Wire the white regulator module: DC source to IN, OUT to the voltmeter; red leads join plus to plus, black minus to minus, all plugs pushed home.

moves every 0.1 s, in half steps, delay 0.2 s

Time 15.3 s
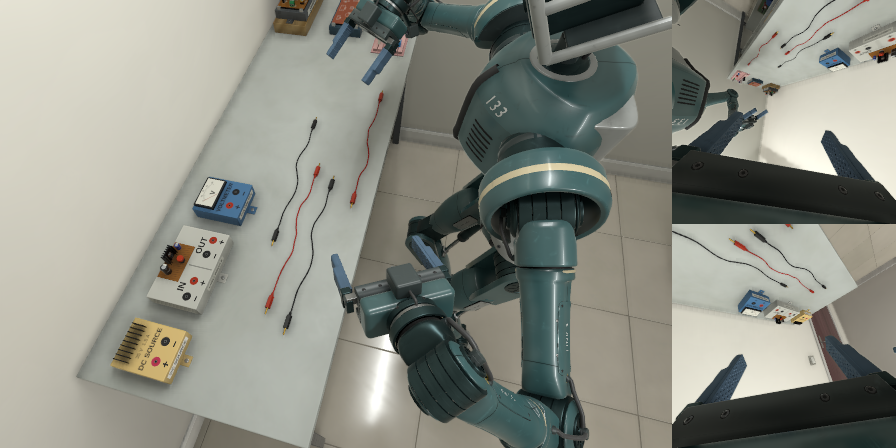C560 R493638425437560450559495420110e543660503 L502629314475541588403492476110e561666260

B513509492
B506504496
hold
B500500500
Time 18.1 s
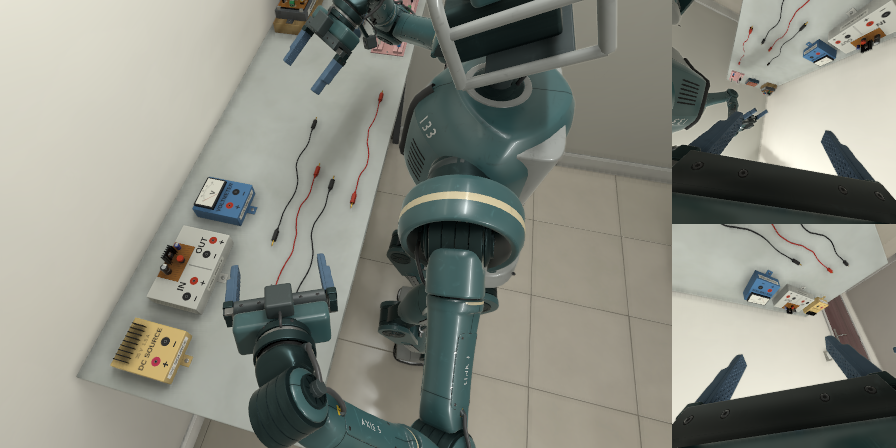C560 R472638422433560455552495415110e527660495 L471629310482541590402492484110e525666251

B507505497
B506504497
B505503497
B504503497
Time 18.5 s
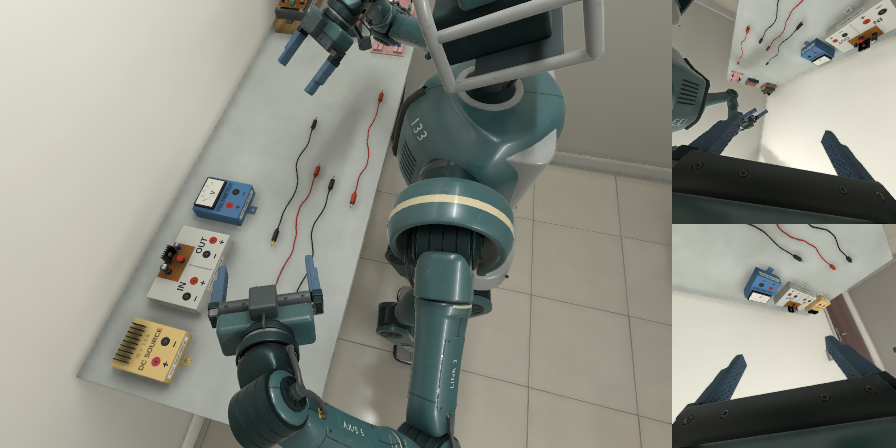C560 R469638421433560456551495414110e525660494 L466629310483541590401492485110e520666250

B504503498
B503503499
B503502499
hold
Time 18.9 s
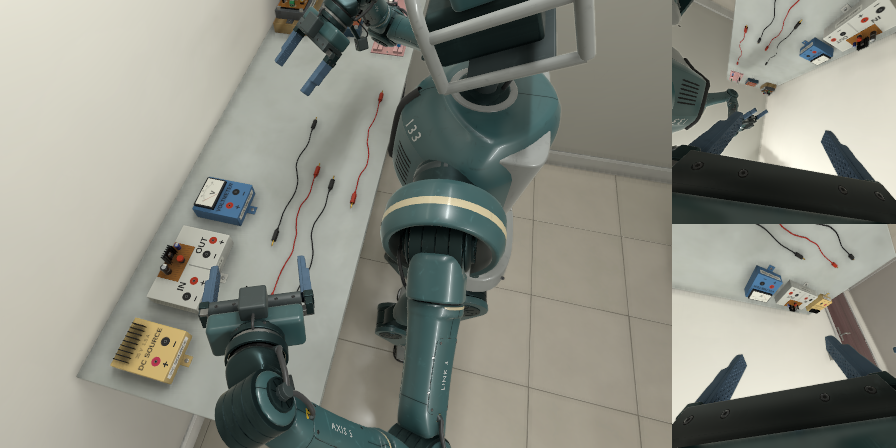C560 R467638421433560456551495414110e524660493 L464629310484541590401492486110e518666250

hold
hold
hold
hold
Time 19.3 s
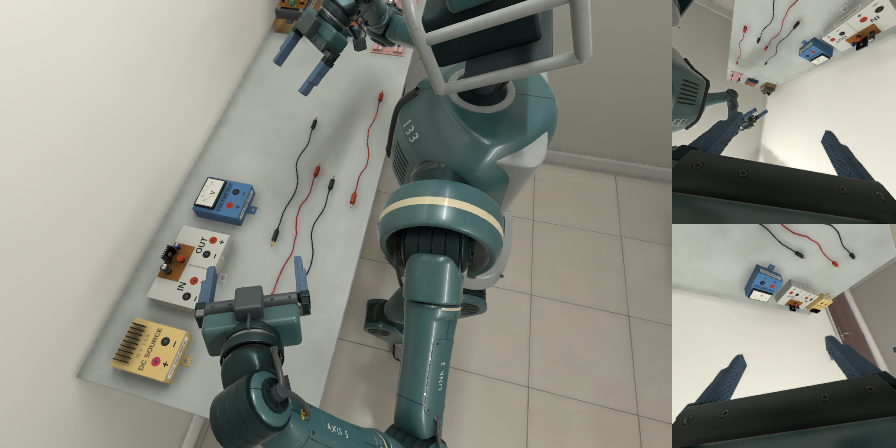C560 R467638421433560457551495414110e523660493 L464628310484541590401492486110e517666250

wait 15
R486502497500500500488
R469506491500498500475
R451518481502490498500
R443534470502482498476
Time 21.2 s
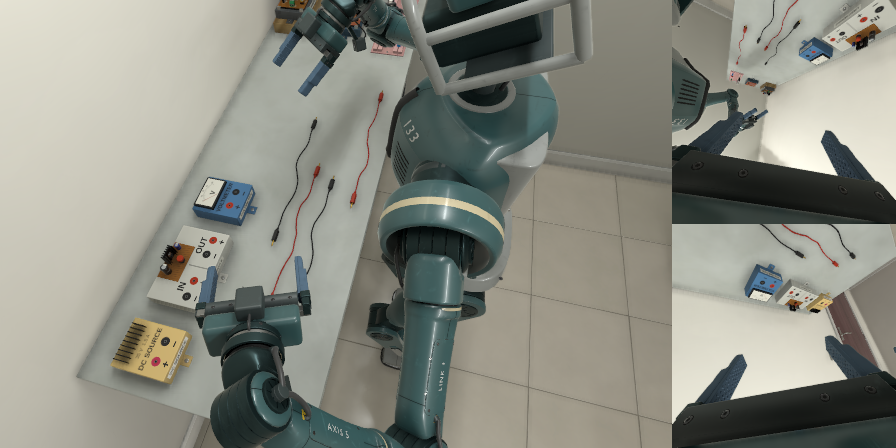C560 R465638421433560456551495414101e522661492 L464628310484541590401492486110e517666250

R463566453503472497500
R490594441505466497482
R509606437507464497500
R513608437507466497484
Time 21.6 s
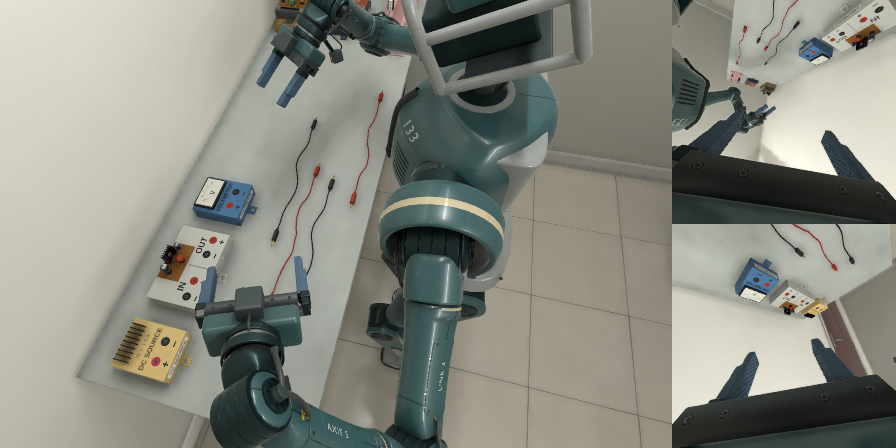C560 R455650413442562448564495424068e519668486 L463629310484541590401492486110e517666250

R500608441506466499500
R485608444504464499484
R479608446504464499500
R478608448506466499500
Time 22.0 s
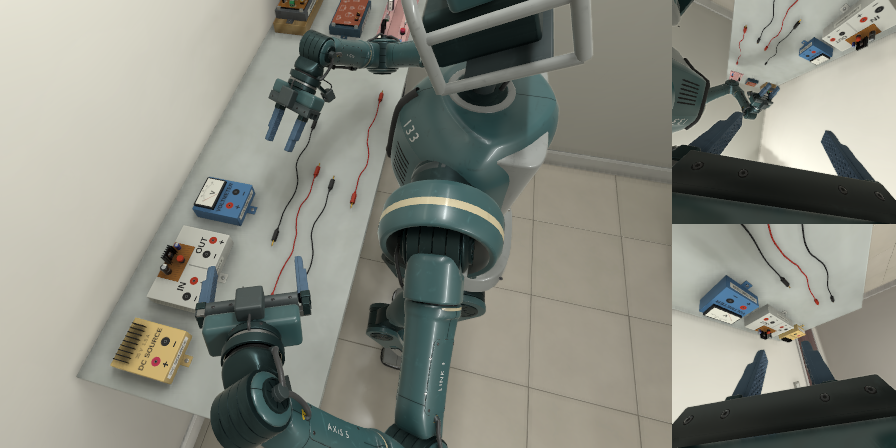C560 R456674399459566437582498443043e521679480 L464628310484541590401492486110e517666250

R478608448508464500500
R480606451506464499500
R483594455504474501500
R487578463502486500500e493524458
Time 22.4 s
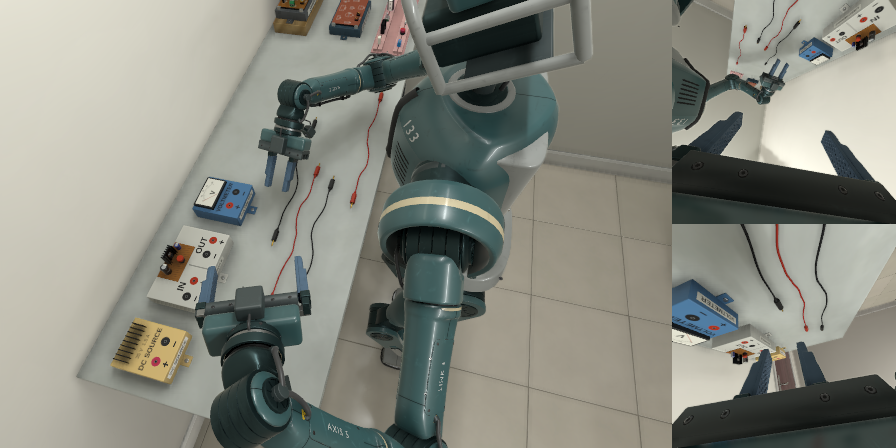C560 R451698387478570432595499468036e517684470 L464628310484541590401492486110e517666250

R491556474
R495536485
R497518493
hold
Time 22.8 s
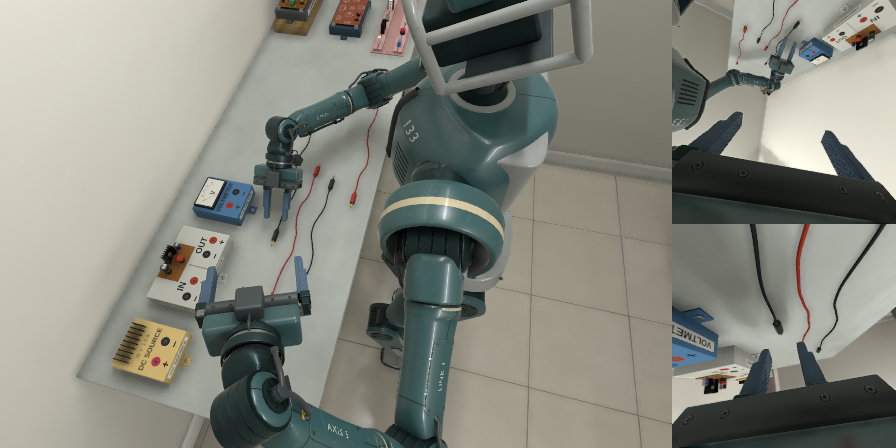C560 R448714380484570431597499477036e515688463 L464628310484541590401492486110e517666250

hold
R499502496502500500497
R496508491
R493518486500502502495
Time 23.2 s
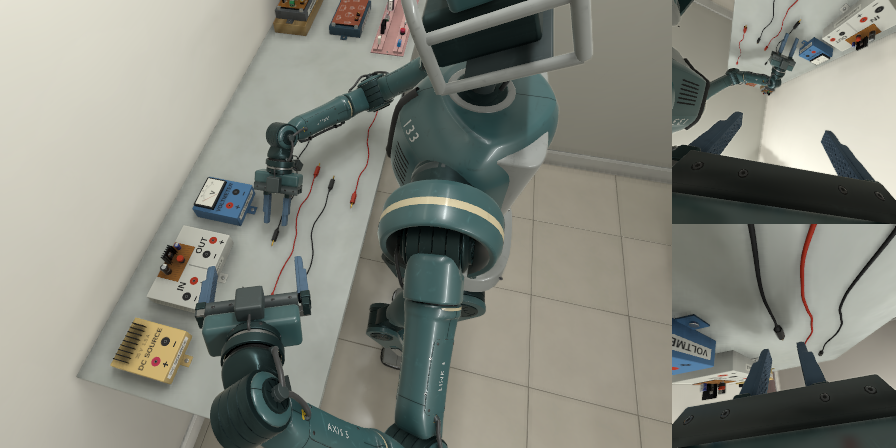C560 R448716379484571431597500477035e515688462 L464628310484541590401492486110e517666250

R491526484500502502494
R495528485
R496526491
R497520495
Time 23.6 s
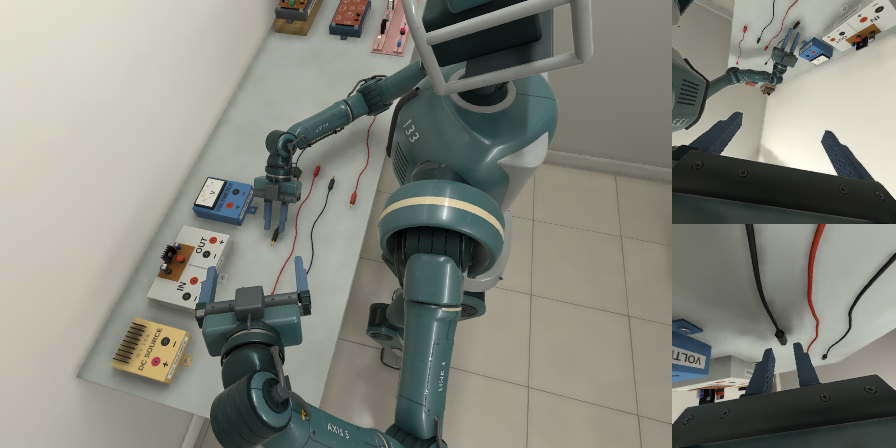C560 R446721376483571432597501476027e515690459 L464628310484541590401492486110e517666250

R498514500
R500508500
hold
hold
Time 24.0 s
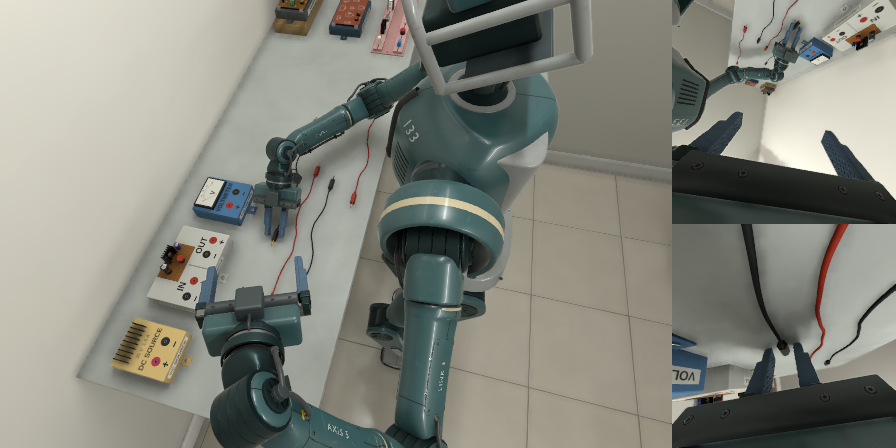C560 R446724375483571432597501476027e515691458 L464628310484541590401492486110e517666250

R500500500500502500473
hold
R500500500500500500500
hold
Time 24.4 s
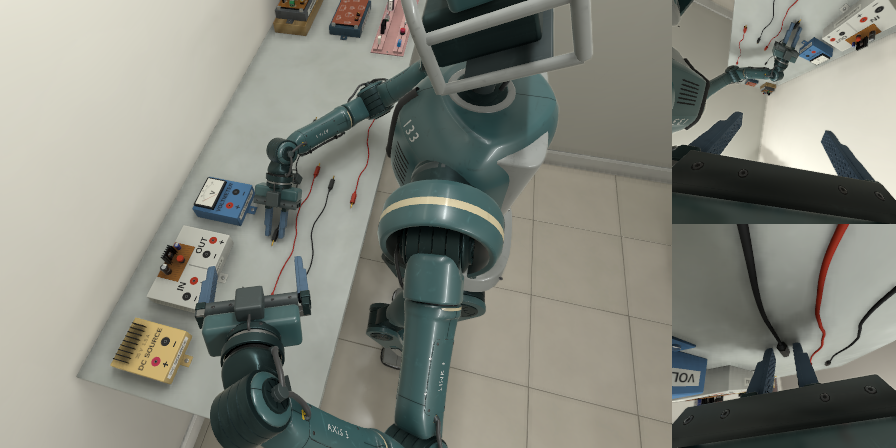C560 R446724375482571432597501476016e515691458 L464628310484541590401492486110e517666250

hold
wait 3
R500484500
R498468500
R491448496504494509500
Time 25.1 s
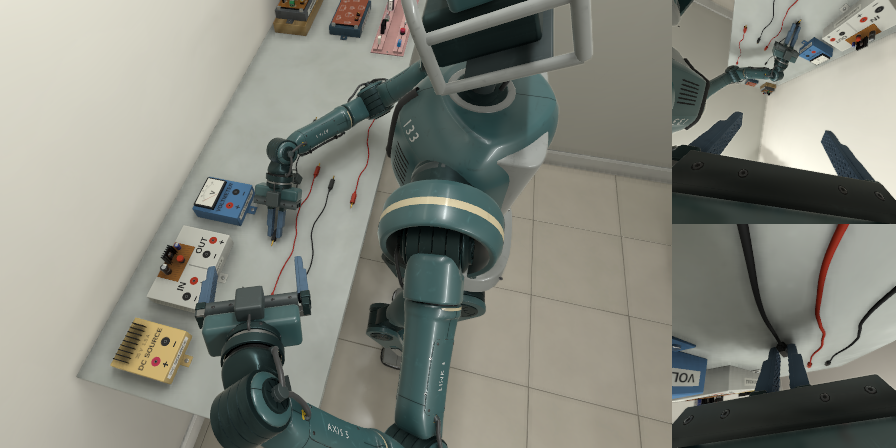C560 R446724375483571432597501476012e515690458 L464628310484541590401492486110e517666250

R484434490510488521500
R480440488516480532500
R478454487520474541500
R477466485521472543500
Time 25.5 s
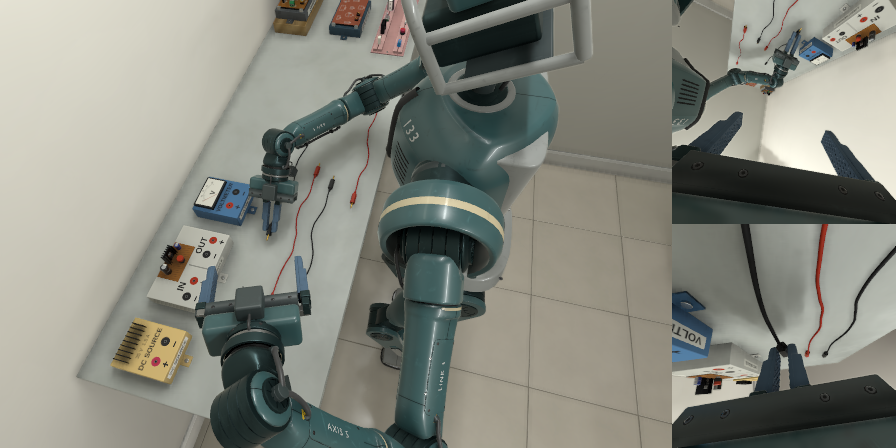C560 R443712374479572434598513482012e509685459 L464628310484541590401492486110e517666250

R473470484524470542500
R471476484526470540500
R468480485526470540500
R467484483529470539500e471474482
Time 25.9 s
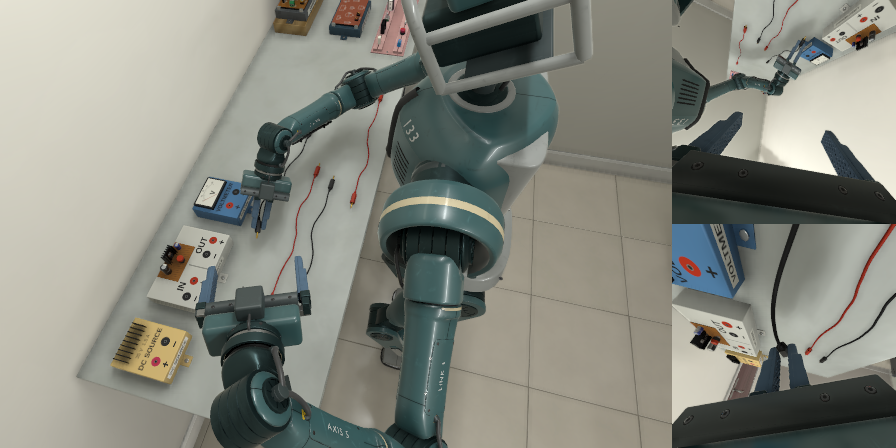C560 R438704370469575442589544509012e502678457 L464628310484541590401492486110e517666250

R466486485529470537500e472474478
R464490484531468537500
R464492484531468535500
R464494484532468533500
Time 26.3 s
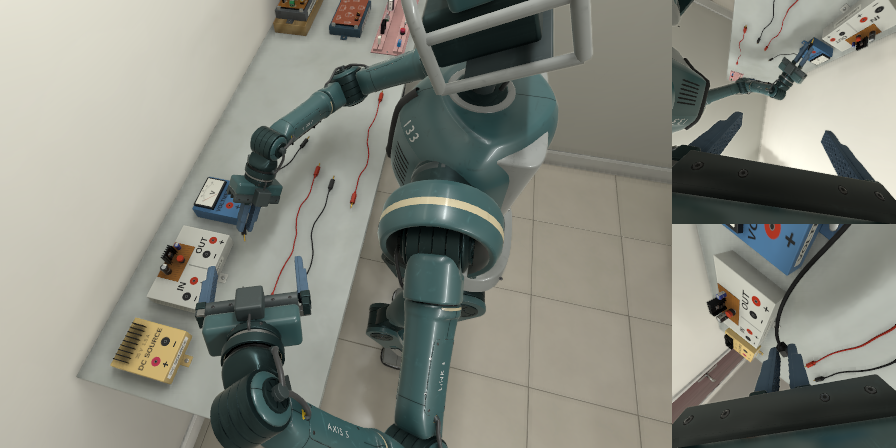C560 R430701367459576450567562540012e496672453 L464628310484541590401492486110e517665250

R464496486534470534500
R466500487536470534500
R466502487536468532500
R468502489537470528500
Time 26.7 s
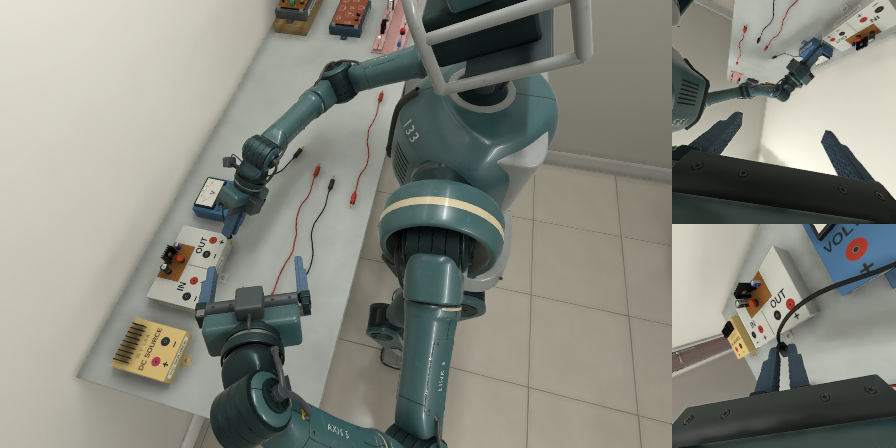C560 R422700363450576459537562569012e490665448 L464628310484541590401492486110e517666250

R467502491537470526500
R469504491539470527500
R473506494541472527500
R475508495542472525500
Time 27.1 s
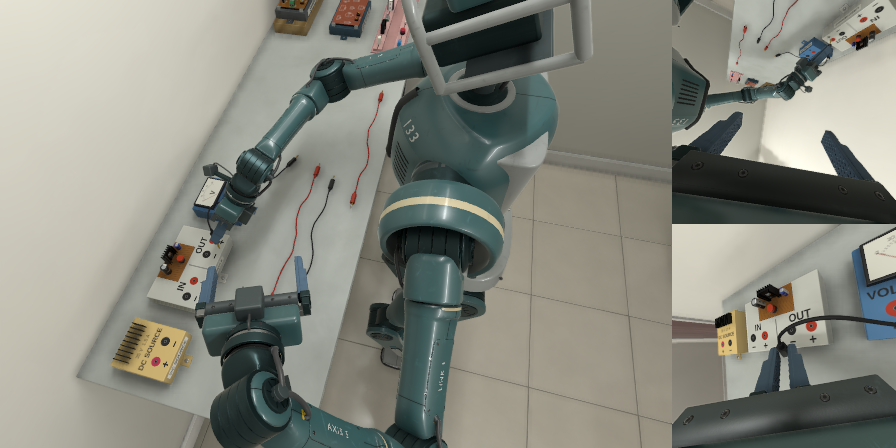C560 R415700361442575468506543590012e486658441 L464629310484541590401492486110e517666250

R477508495540474523500
R478510495535478518500
R482510496528484514500
R486514497517490508500
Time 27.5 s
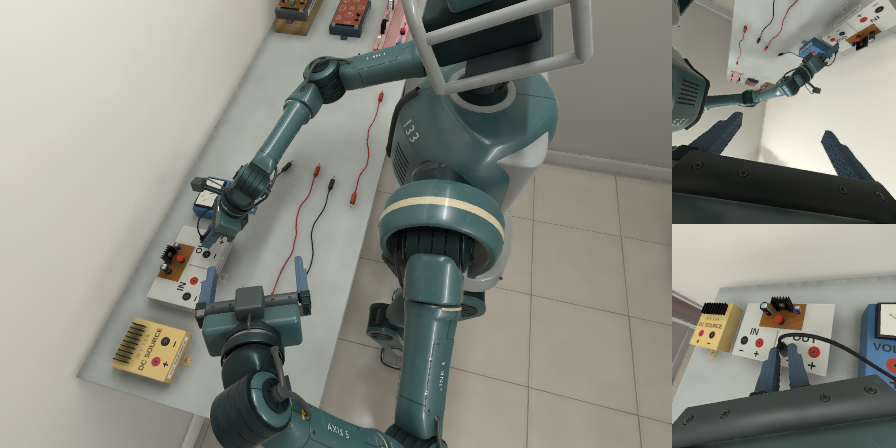C560 R409702360433571478481512597012e484653435 L464629310484541590401492486110e517666250

R490518498507496504500
R494514499
R498504500500500500500
hold
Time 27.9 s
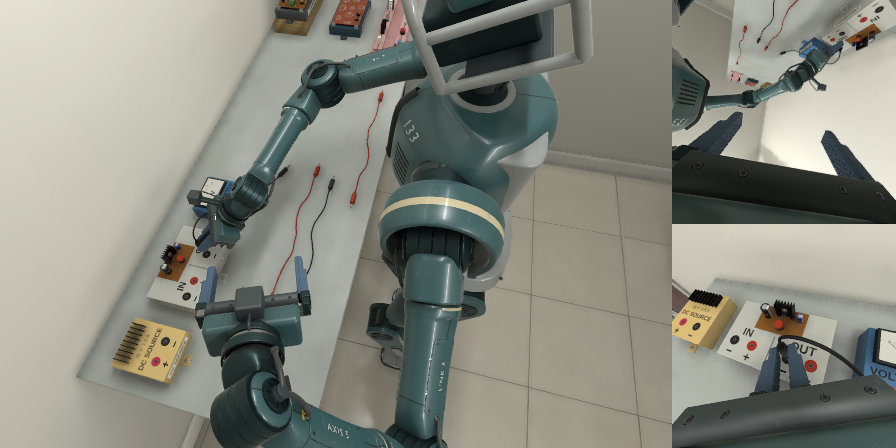C560 R406705359431570482474499597012e484653431 L464629310484541590401492486110e517666250

hold
R502502500
R502504500
R502506500
R502508500
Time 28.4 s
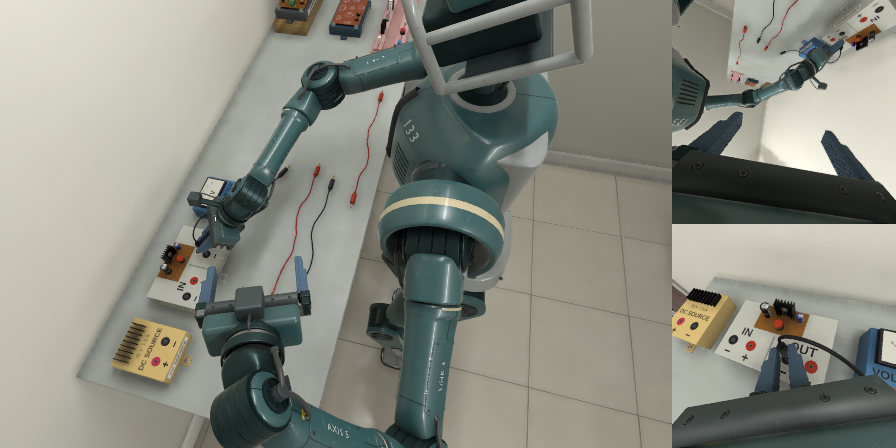C560 R407706359431570482474499597012e484654431 L464628310484541590401492486110e517666250

R502508500
R502510500
R502512500
R500512498
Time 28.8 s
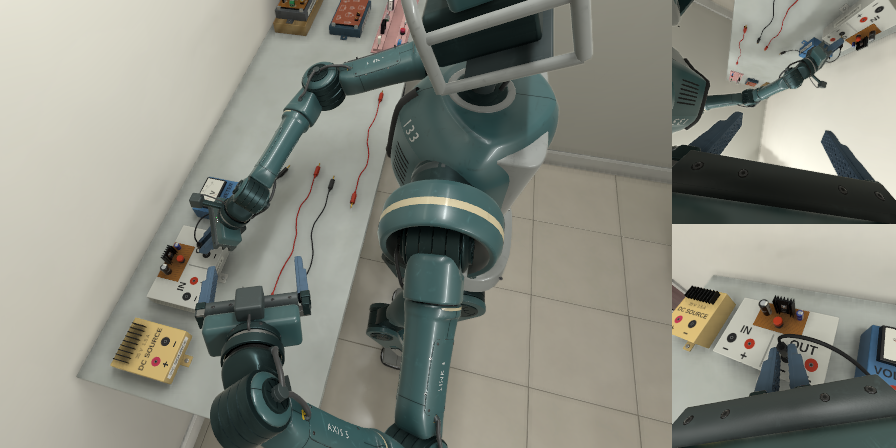C560 R407707359431570482474499597012e484655431 L464628310484541590401492486110e517666250

R500510498
R500512500
R502514500
R502516500
